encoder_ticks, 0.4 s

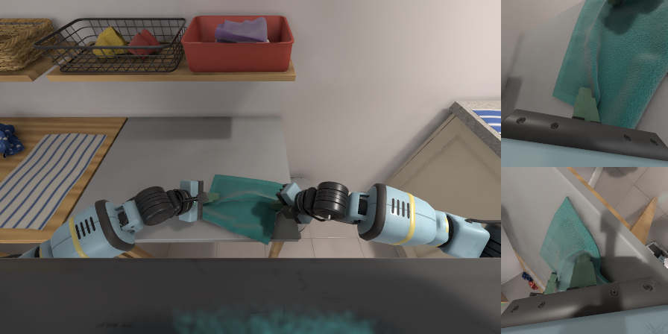R joints 58 44 -77 115 -139 48 113, 414 -77 19, 34 53 -78, -51 -59 -62, 0. L joints 39 45 -55 115 35 -44 -43, 445 118 21, 51 -53 -68, -79 3 -61, 0. Torso joints 487. Base. Head 0 52. Camera 129 0 582, 62 0 -79, 0 -100 0
2708,2549,1174,3362,470,2590,3329,0,2492,2559,1418,3354,2442,1547,1560,0,487,0,0,2048,2048,2640

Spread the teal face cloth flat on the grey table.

2710,2563,1172,3363,489,2578,3309,0,2452,2552,1431,3390,2377,1524,1607,0,486,0,0,2048,2048,2639
